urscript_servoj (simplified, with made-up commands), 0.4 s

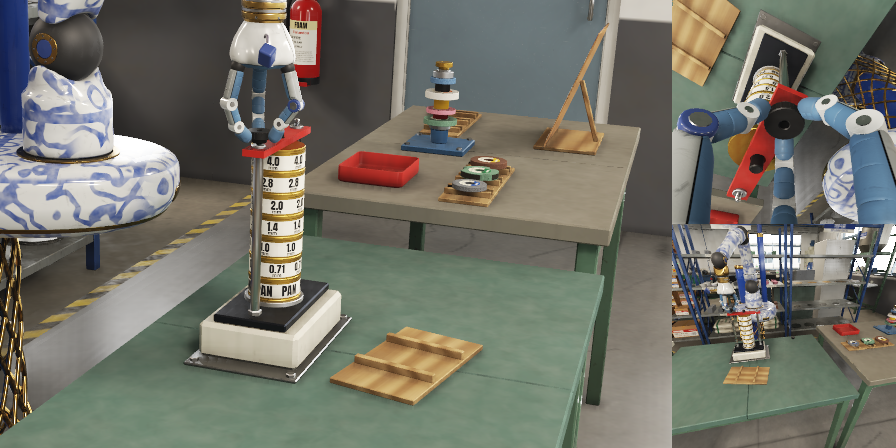R joints 26 12 -13 111 3 58 164, 370 -243 1078, -1 0 -100, -91 41 1, 28, tips 0 -21 146, 19 11 147, -20 12 146. Torso joints 590. Base. Camera 427 -1747 1384, 3 96 -28, 100 -2 4
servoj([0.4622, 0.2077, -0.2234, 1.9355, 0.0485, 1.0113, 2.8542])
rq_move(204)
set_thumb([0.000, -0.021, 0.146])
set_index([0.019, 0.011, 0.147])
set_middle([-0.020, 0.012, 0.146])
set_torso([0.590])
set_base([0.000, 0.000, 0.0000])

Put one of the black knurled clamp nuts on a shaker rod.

servoj([0.4701, 0.2052, -0.2112, 1.9378, 0.0446, 1.0098, 2.7579])
rq_move(199)
set_thumb([0.000, -0.023, 0.146])
set_index([0.020, 0.011, 0.147])
set_middle([-0.021, 0.013, 0.146])
set_base([0.000, 0.000, 0.0002])
